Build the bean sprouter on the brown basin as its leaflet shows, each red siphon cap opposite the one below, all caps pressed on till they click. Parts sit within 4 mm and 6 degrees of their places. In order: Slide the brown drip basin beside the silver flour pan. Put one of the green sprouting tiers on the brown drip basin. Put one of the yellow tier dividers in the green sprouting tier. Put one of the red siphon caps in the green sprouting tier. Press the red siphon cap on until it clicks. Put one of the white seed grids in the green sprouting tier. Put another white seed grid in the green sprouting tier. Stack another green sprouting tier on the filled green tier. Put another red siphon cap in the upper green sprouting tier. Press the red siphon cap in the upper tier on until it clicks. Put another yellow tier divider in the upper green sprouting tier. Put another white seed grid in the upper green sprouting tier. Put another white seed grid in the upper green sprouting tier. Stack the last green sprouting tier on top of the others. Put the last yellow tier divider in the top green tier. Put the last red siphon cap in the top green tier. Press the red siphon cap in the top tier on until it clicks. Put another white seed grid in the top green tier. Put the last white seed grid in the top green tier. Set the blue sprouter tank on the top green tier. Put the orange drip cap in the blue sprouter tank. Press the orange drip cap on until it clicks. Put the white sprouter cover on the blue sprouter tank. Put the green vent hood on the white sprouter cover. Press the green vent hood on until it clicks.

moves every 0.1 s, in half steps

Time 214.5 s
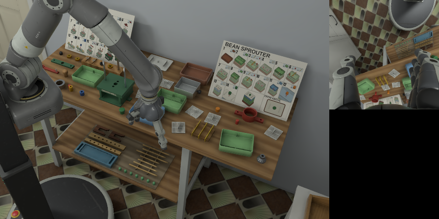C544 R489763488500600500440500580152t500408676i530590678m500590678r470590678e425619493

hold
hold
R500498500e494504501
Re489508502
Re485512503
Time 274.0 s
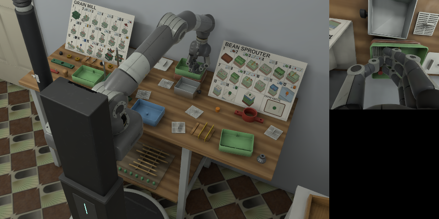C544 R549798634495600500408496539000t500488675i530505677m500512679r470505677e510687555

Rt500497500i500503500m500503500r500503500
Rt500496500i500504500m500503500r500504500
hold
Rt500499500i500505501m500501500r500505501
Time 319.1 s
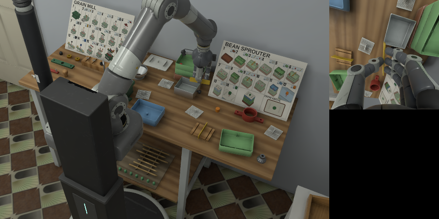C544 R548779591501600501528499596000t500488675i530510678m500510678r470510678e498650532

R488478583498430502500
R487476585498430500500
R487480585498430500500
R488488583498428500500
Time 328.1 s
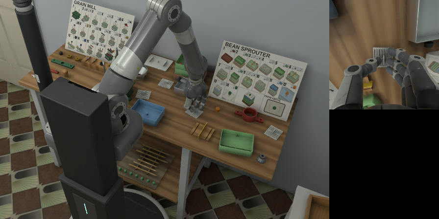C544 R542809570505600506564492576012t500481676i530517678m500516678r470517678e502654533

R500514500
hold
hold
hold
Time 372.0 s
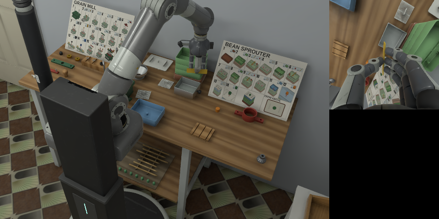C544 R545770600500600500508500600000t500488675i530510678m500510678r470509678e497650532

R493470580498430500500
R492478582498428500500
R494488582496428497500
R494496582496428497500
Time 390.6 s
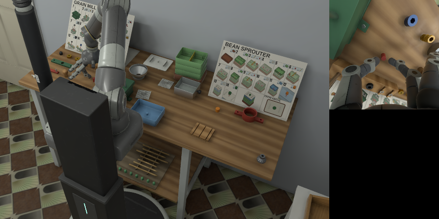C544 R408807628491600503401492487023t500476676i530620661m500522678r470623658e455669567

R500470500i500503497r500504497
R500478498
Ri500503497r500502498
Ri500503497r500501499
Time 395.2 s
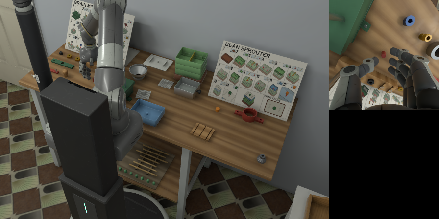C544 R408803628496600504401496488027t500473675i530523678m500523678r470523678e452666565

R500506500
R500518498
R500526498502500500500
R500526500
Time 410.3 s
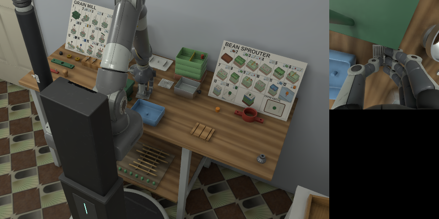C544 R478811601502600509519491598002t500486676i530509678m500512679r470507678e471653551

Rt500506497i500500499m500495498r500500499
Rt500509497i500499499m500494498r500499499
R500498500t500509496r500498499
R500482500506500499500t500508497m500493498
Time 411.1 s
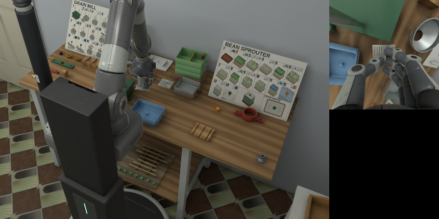C544 R479794601503599514517485597000t500489675i530508677m500512679r470506676e468643540

R551414522496474501500
R575426535494462501500
R587436544494452501500
R593442547494448501500
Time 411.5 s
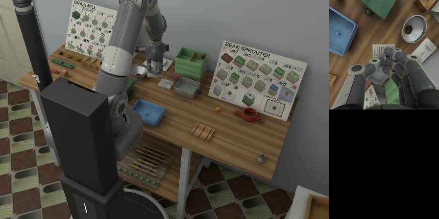C544 R495777609499599511486489598000t500489675i530508677m500512679r470506676e478640532

R597444545494448501500
R597446545496448499500
R595450545496448497500
R593460545496448497500
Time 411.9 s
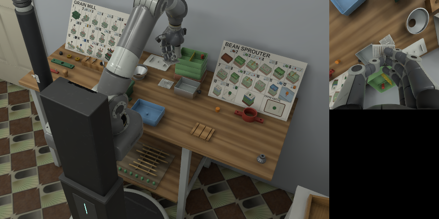C544 R514767618496600507452492588000t500489675i530508677m500512679r470506676e490646533

R593474547496448497500
R599488548497446495500
R598500550497444495500
R591514546497448495500
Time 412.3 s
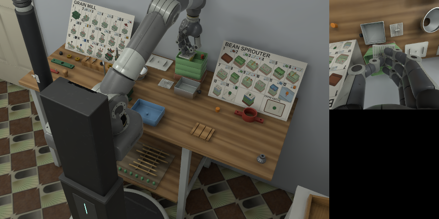C544 R538763630496600502418496557000t500489675i530508677m500512679r470506676e502660542

R578526538497456495500
R552536526499470496500
R529540516501482496500
R511524508
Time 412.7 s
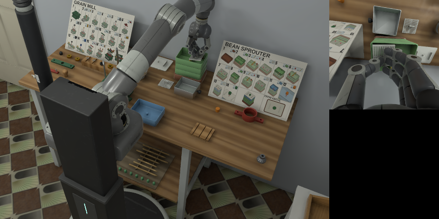C544 R548770635498600500408498540000t500489675i530508677m500512679r470506676e508675549

R504508503
hold
hold
R502498500502500502500t500505498m500491497
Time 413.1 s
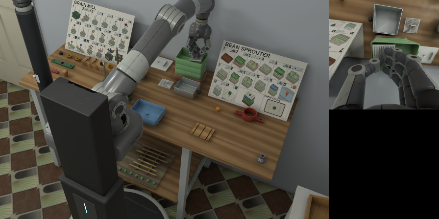C544 R548771635498600500408498539000t500489675i530508677m500512679r470506676e508675550

R504496499503500507500
R504500499
R502506498
R500512500
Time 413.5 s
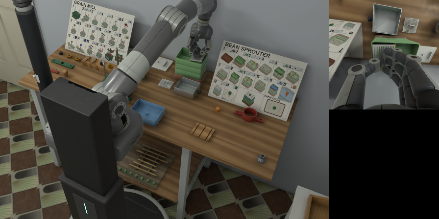C544 R549772635496600501408496539000t500489675i530508677m500512679r470506676e509676549

R500516500
R502516498
R505516497
R503516496
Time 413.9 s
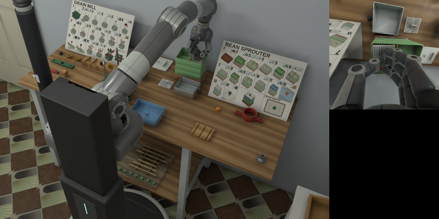C544 R550776635496600501408496539000t500489675i530508677m500511679r470506676e510678549

R501516496
R498514498
R498512498
R500512498
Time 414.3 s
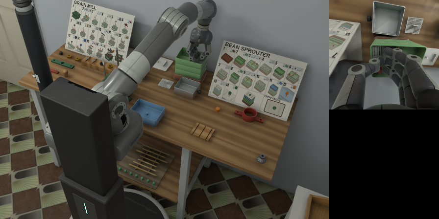C544 R549778634496600501408496539000t500489675i530508677m500511679r470506676e510679549

R500510500
R500506500
hold
hold
Rt500504499m500493497
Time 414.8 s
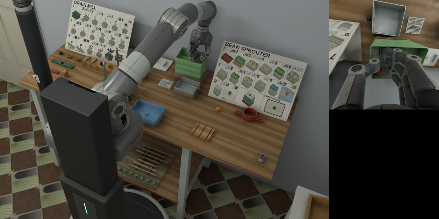C544 R549780634496600501408496539000t500489675i530508677m500511679r470506676e511679550

Rt500501500m500498499
Rt500499500i500501500m500501500r500501500
Rt500498500i500503500m500502500r500503500
Rt500497500i500504500m500503500r500504500
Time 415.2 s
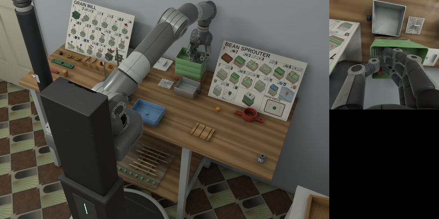C544 R549780634496600501408496539002t500488676i530508677m500513679r470506676e511679550

Rt500497499r500504500
Rm500503499r500503500
Rt500498500i500502501m500501499r500504501
R500498500i500502501r500504501
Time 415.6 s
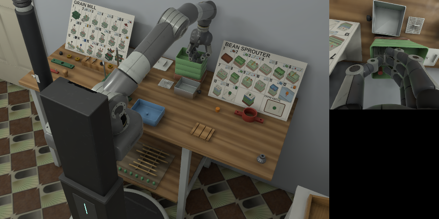C544 R549780634496600501408496539008t500485675i530512677m500516678r470511676e511679550

R500492500i500503501m500499500
R500484500t500499500r500502501
R500474500t500499500
R500468500r500501501
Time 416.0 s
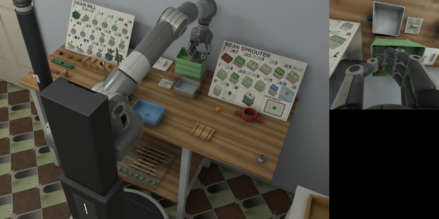C544 R549777634496600501408496539008t500484676i530514678m500515678r470514678e510678549

R500468500
R500472500
R500484500
hold
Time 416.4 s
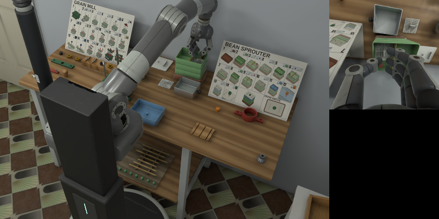C544 R550771634496600501408496539008t500483676i530514678m500515678r470514678e509676548

hold
R489480484500514502500t500499500i500501500m500501500r500501500
R478462465502530502500
R465466448504546503500
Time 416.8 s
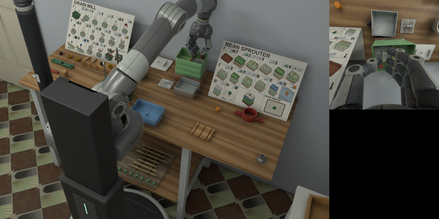C544 R548768632495600502411495546009t500483676i530515678m500515678r470515678e508669545

R451488439503562505500t500499500
R442502444505572507500
R435506455505574505500
R433508469506574503500
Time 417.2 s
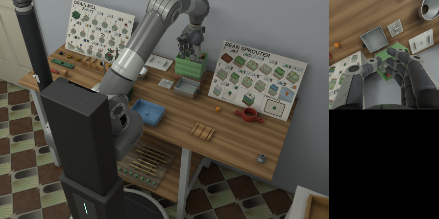C544 R535766619495599509449490586010t500482676i530515678m500516678r470515678e500653533

R430514482506572503500
R431534497506570503500
R431556509506568501500
R433578520506562501500
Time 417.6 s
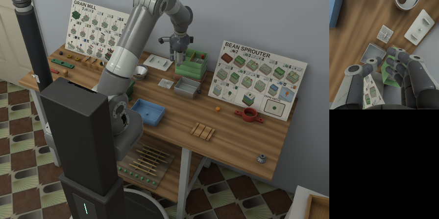C544 R520774617500599515501485599010t500482676i530515678m500516678r470515678e489646534

R436594524504556499500
R448602525504546499500
R459598523504534499500
R473580515502522498500
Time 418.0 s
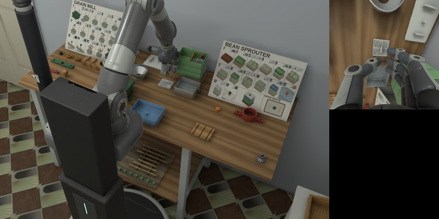C544 R508795622506598517536482591010t500482676i530515678m500516678r470515678e481654548

R484560511502514498500
R493532507
hold
hold
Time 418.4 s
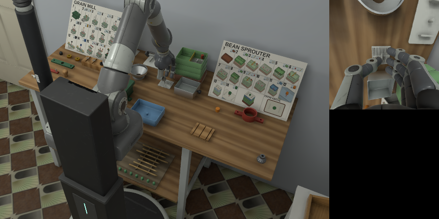C544 R506803624508598517542481589010t500482676i530515678m500516678r470515678e479658554

R500500498
R500504500
R500512500
R500522498498500500500
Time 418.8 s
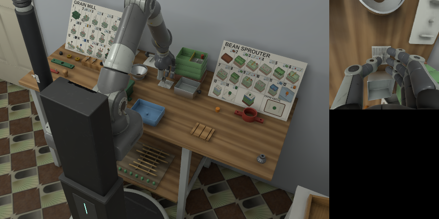C544 R506804624508598518542481589010t500482676i530515678m500516678r470515678e480659554

R500528498
R500526500
R500518500
R500512500
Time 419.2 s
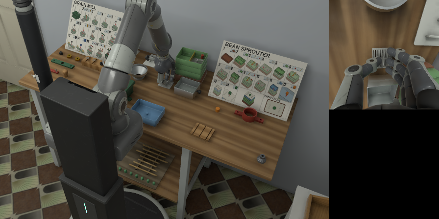C544 R506810624508598517542482589010t500482676i530515678m500516678r470515678e480662557

R500506500
hold
hold
R500502500t500504500i500496500m500494500r500495500
hold
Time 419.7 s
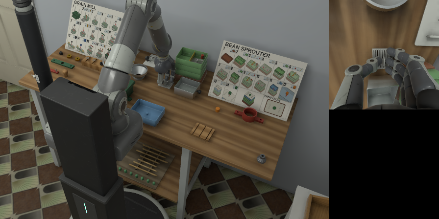C544 R506811624508598517542482589007t500484675i530514678m500514679r470514678e480663557

Ri500496501r500495500
Rt500504500i500495500m500499499r500494499
Rt500504500i500495500r500495500
Rt500499500i500499499m500498499r500499500
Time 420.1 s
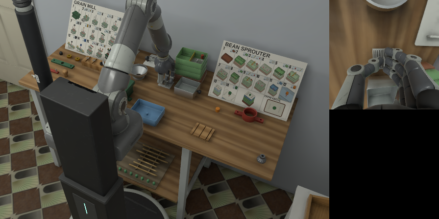C544 R506811624508598517542481589002t500488676i530508678m500513678r470507678e480663557

Rt500501499i500499499m500495499
Rt500503498i500499499m500493498r500499499
Rt500506497i500498499r500498498
Ri500498499
R500488500i500498499r500498499
R500468500m500494498
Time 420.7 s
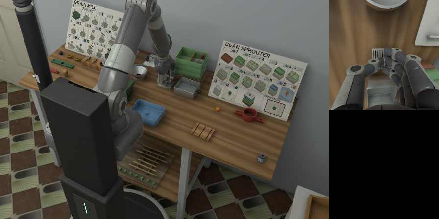C544 R506810624508598517542481589000t500488675i530507677m500511678r470506676e480662557

R507440497498506502500
R518414491498514502500
R531392490498524502500
R537382487495532503500
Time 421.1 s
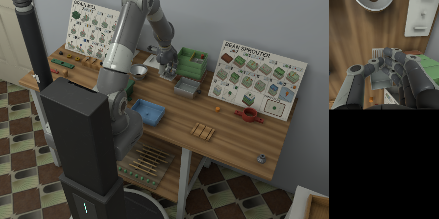C544 R510792622509598515551483584000t500488675i530506676m500511678r470505676e477652549

R541382488495540503500
R546388493495548503500
R549408497495552503500
R548438503495556503500
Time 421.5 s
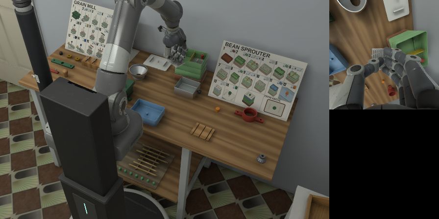C544 R518770620511599510574485566000t500488675i530506676m500511678r470505676e473645541

R546466513495562505500
R546486525497568506500
R541498539497572506500
R535502552499574506500
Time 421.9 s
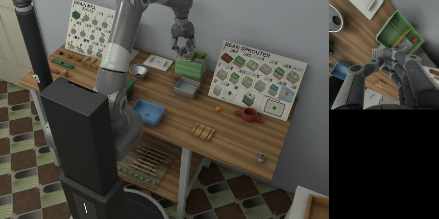C544 R528763624509600502597491523000t500488675i530506676m500511678r470505676e474652550

R525508560501570506500
R516518564501562504500
R510528555502550502500
R505538540502532502500
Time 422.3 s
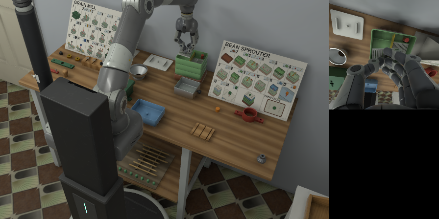C544 R533767639504600498595495468000t500488675i530506676m500511678r470505676e477668562

R502534521502516500500
R503516507
hold
hold
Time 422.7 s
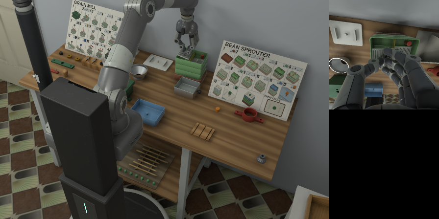C544 R533771641504600498592495461000t500488675i530506676m500511678r470505676e478672565

hold
R498498502492500498500
R497496504486498499500
R497502504490498500500
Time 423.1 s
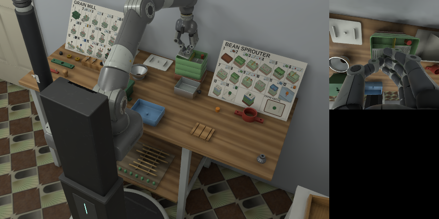C544 R533771642505600493592493462000t500488675i530506676m500511678r470505676e478676567

R500506500
R500510498
R498516500
R498520502
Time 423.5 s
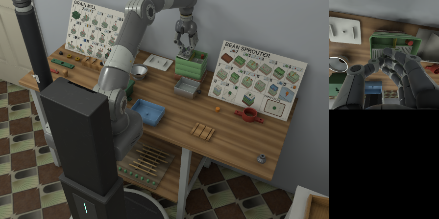C544 R533773642505600491592492462000t500488675i530506676m500511678r470505676e478678568

R496516501
R496514499
R496514497
R498514498
